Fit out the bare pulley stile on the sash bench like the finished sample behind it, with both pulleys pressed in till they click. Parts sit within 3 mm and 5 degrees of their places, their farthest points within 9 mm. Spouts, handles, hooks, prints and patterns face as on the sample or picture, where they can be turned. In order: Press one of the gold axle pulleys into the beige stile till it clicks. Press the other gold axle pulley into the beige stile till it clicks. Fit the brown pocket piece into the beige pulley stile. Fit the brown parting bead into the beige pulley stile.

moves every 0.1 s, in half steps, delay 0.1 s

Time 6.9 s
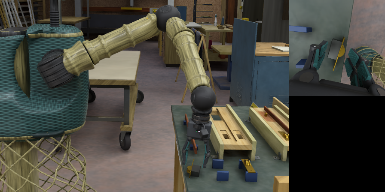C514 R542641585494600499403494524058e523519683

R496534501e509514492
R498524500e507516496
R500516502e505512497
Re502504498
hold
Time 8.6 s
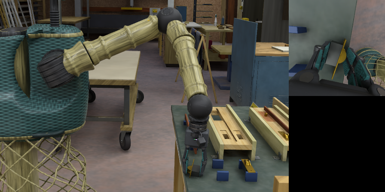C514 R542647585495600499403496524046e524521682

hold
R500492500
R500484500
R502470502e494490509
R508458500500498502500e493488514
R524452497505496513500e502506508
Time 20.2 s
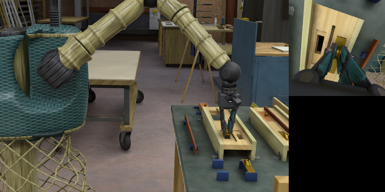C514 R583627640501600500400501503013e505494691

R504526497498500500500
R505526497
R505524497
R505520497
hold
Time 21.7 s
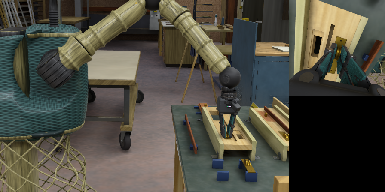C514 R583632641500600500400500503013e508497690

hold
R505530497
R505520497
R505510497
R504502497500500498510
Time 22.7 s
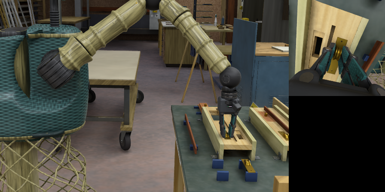C514 R583632640501600500400501503020e507496690

R500486498
R500474490e493490504
R502466477e493488495
R507468456e499488476
R511474434e508494458
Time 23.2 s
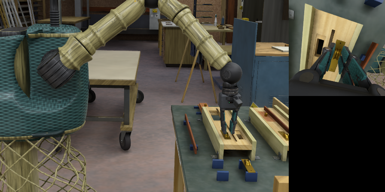C514 R584625635501600499400501503020e506493688

R513486414e515502444
R513494403500500500516e520510435
R514498399e520512429
R514500399e520516429
R514502399e520520429
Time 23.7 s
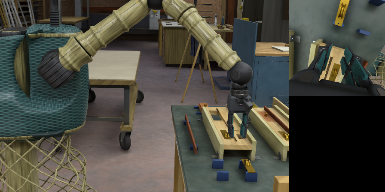C514 R588623610501600500400501503036e511496671

R515504401e519522431
R513510412e518524437
R509520425e518528445
R508528447
R506534468
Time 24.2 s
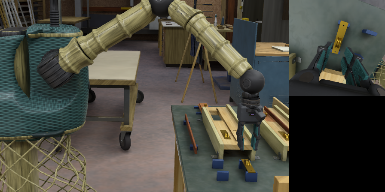C514 R591627588500600500400500503036e516503654

R502528487
R500516498
R498506502
hold
hold
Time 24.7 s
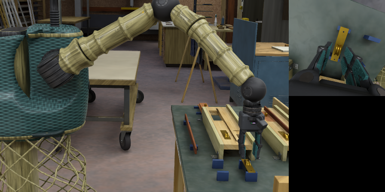C514 R591631586501600500400501503036e518506652

R500506502500500500489
R498514502
R496524503
R496530503
R496526503
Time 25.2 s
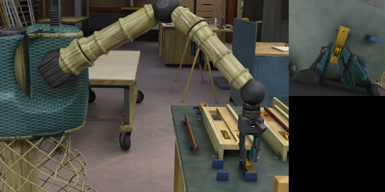C514 R591636586501600500400501503025e519508651

R498518502
R498508502
hold
hold
R500498500500500500475
hold
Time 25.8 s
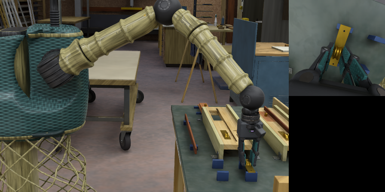C514 R591639587501600500400501503025e520509651

hold
hold
hold
hold
R498494502
R498484502
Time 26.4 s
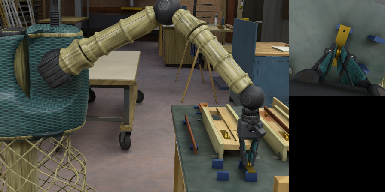C514 R591639587501600500400501503013e519509651

R500470500
R498458500500496500500
R498446502500482500500
R499440506498464500500
R500442510498446500500e476462493
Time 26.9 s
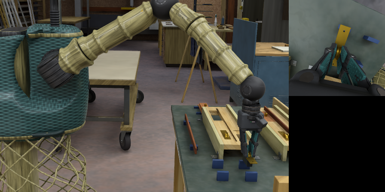C514 R591627587501600500401501489013e515501651

R501450514500436502500
R502458522500432502500
R504464528500430500500
R503470534500428500500
R504474540500430500500
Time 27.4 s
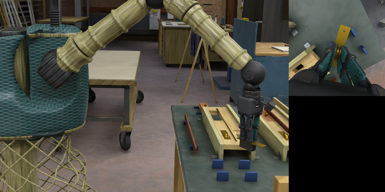C514 R591616593500600500427500432013e507492647

R505482544500430500500
R505488546500430500500
R505494546500430500500
R505498546500430500500
R506500548500430500500
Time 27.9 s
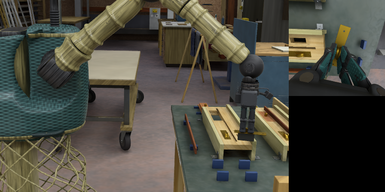C514 R593614605500600500485500401013e502487642

R506500548500430498500e489492486
R503500546500430498500
R503500546500430500500
R506500548500430500500
R505500546500430500500
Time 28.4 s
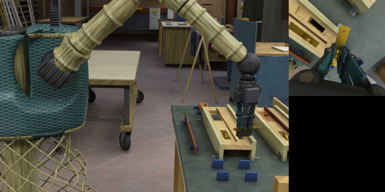C514 R594614618500600500549500413013e500485637

R505500546500430500500
R503500546500430500500
R503502546500430500500
R506504548500430498500
R506506548500432498500
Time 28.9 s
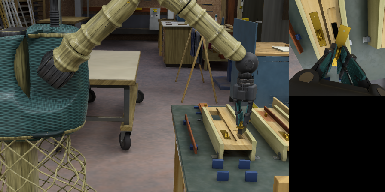C514 R596615630500600500592499462013e499486631

R506508548500438500500
R505514546500454500500
R503522536500474500500
R502520522500490500500
R500516510
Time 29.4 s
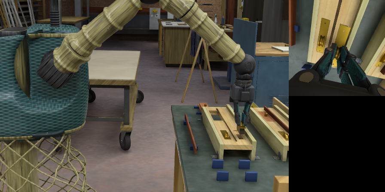C514 R597620640500600500600500497013e501489630

hold
hold
hold
hold
R500504502
R500510502
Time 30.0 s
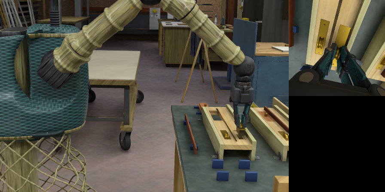C514 R597621641500600500600500497013e502490630

R502512502500498500500
R500514502
R500516500500500500500
R500518500
R500518502
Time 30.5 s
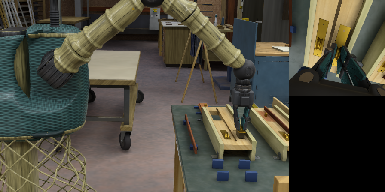C514 R597625641500600500600500497013e504492630

R500520500
R498518500
R498514500
R498508502
hold
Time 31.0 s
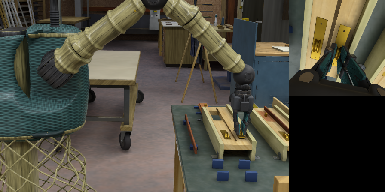C514 R597630641500600500600500497013e506494630

R500500500
hold
hold
hold
R500502502
R500508502
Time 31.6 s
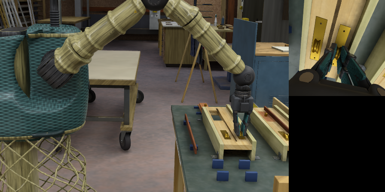C514 R597630641500600500600500497013e506495630

R500516500
R500518500
R498524500
R498534500
R498540500
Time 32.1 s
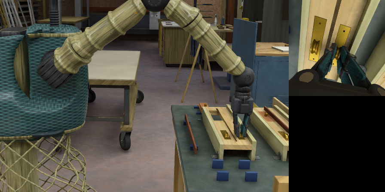C514 R597631641501600500600499497013e507496630

R498544500
hold
hold
R498532498
R498522498
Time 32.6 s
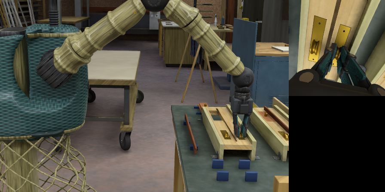C514 R597632641501600500600499497013e507496630

R498510498
R498502498500500502510
R498500500500500502507
hold
hold
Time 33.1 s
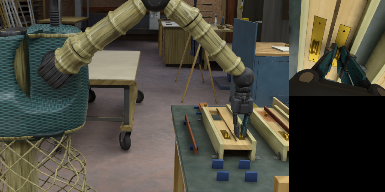C514 R597632641501600500600499497013e507495630

hold
hold
R500498500
hold
hold
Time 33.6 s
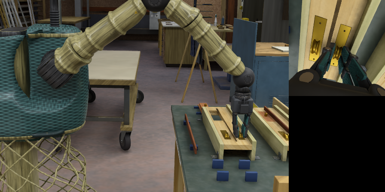C514 R597632641500600500600500497020e507496630

R500492500
R498484502
R498472513
R498466529
R496468552
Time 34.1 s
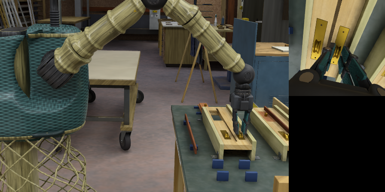C514 R597626643500600500600500497020e505493631

R493476575
R492486593
R492494604500500500516
R493500607e506492570
R491502608e506496570
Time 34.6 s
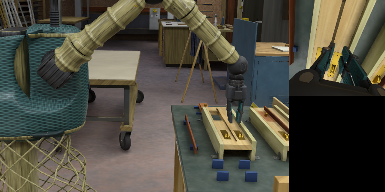C514 R595623668500600499600500497037e505489647

R491502608e506498568
R491500606e505500566
R491500608e503502565
R491500608e503504567
R491500608e501506567
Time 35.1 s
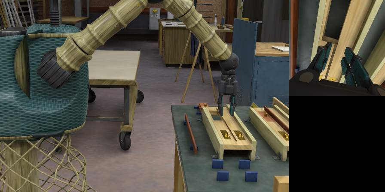C514 R593624697500600499600500497036e506489666

R493500607502500500500e501508565
R491502608e501510565
R491502606e499512566
R491500606e499514566
R491500606e497516566
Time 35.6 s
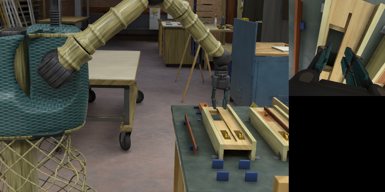C514 R590624725500600499600500497036e506492684

R491500608e497518566
R491502606e497522564
R491500606e497524564
R491500608e497526564
R491500606
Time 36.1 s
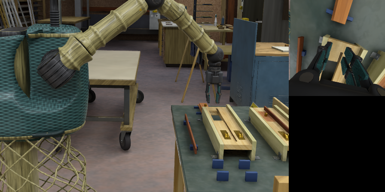C514 R588624754500600499600500497036e505498702

R491502606e509536537
R492504604e524544518
R494504601502500502500e524548518
R494512593e526554517
R492522581e526556515
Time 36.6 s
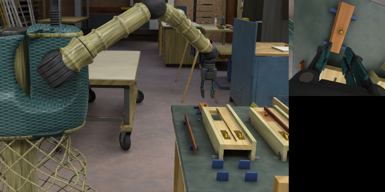C514 R586626782500600500600500497036e509510710

R497530556e521548514
R498534533e518540507
R499530515e516528497
R499520504e513518491
R500508500e508508490
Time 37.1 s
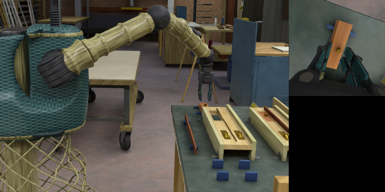C514 R586633791500600500600500497036e514520712

hold
hold
hold
R500500500
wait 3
R500500498
hold
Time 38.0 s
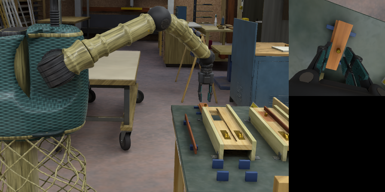C514 R585634791500600500600500498036e514520711

hold
R498500500
hold
hold
R502502500500500498491
R504508499
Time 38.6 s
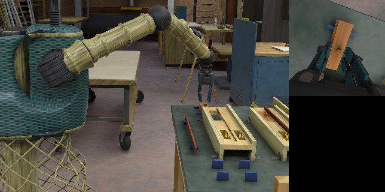C514 R585634791500600500600500498036e514520711

R506516499
R508522498
R506526499
R502528500
R500520500
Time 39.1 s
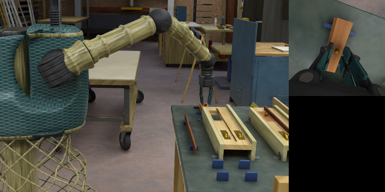C514 R587639791500600500600500498027e516524712

R500510500
R500504500
hold
R500500500500500500473
hold
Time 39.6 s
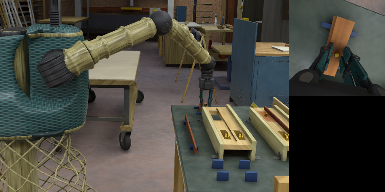C514 R587642791500600500600500498027e516525713

hold
hold
hold
hold
R498492500
R498484500
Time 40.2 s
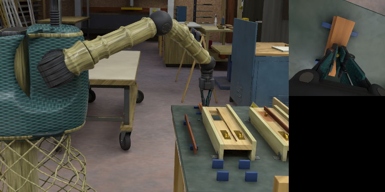C514 R587642791500600500600500498008e516525713

R500468500
R500454498500504500500
R500440492500520500500
R499436484500540500500
R500442478500556502500
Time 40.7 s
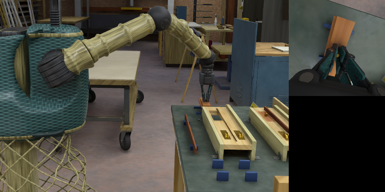C514 R587630789501600500599499487008e512516711

R500454469500564502500
R500468461500568502500
R502476457500570502500
R503482453500570500500e490470480
R504490448500570500500e496474470
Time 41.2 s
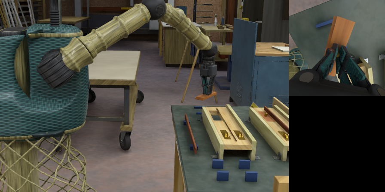C514 R587620780500600500573500432008e507505709

R503496446500570502500e492476481
R502498449500570502500e485474495
R502498451500570500500
R502500449500568500500
R504500448500570500500e493482483
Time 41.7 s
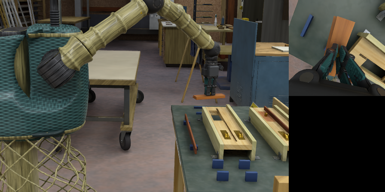C514 R588620765501600500516500401008e503498707

R502500449500570502500e496484480
R502500447500570502500e489484494
R502498449500570500500e483482506
R502500449500570500500e491484496
R504500448500568500500e497486486
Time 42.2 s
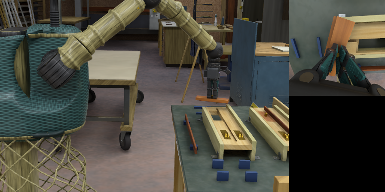C514 R589620751501600500452501413008e501494704

R503502446500570502500e493488493
R503500446500570502500e488490502
R500498451500568500500e496488489
R502500449500570500500e496488489
R505502444500570500500e492492500
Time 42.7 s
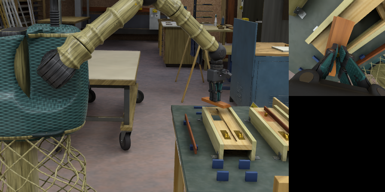C514 R590620737501600500408501460008e499490701

R503504444500564502500e491496508
R502506449500544500500e496496501
R501508453500526500500
R502512467498512500500
R501512485
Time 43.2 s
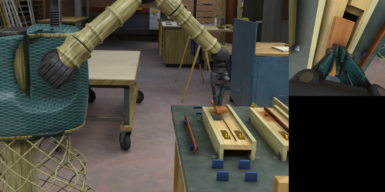C514 R590622723500600500400500502008e499490701

R500508498
hold
hold
hold
hold
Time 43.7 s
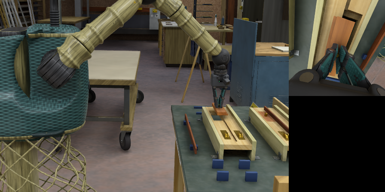C514 R591623722500600500400500503008e499490701

hold
R497500496
R494502491500500502500
R486506482499500506500
R481508475498500509500
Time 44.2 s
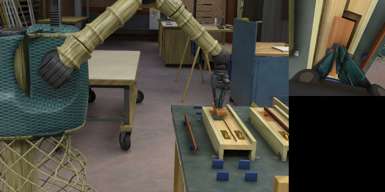C514 R590624721499600500400499503008e499490700

R480510473496500509500
R481510475496500509500
R488512482
R495510493
R500508502
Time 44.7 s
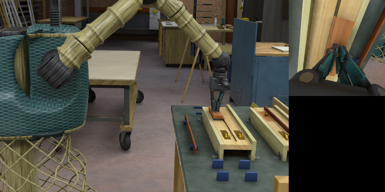C514 R585627715493600497400493503008e501491698

R503506505
R505504505502500498500
R505504505501500496500
R501506504503500493500
R500512502502500491500
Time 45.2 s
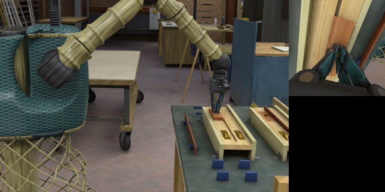C514 R586628715494600498400494503008e501491699

R498518500502500491500
R498520500503500493500
R500520500
R500518500
hold
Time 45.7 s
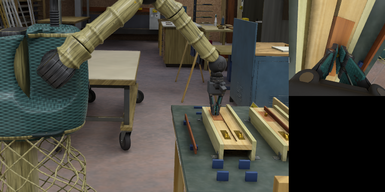C514 R585631715500600500400500503007e500490698

R500510500
hold
hold
R498504500
R498500500500500500516
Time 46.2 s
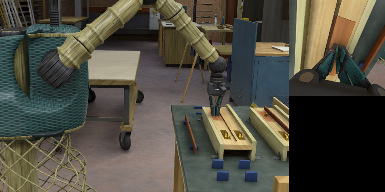C514 R585632715500600499400500503007e500491699

hold
R498498500
hold
hold
R500492502
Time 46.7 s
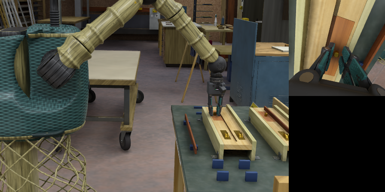C514 R585632715500600499400500503024e500490699

R500484500
R498472498
R493462493
R483458485
R471464475
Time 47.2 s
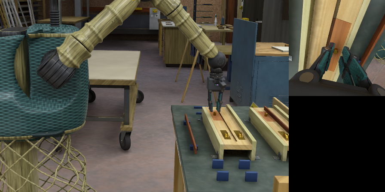C514 R583624714500600499400500503024e496485697

R458482462e475462466
R445500452e478466462
R436514444502500502500e478468464
R429518439e478470464
R426520435e480470461
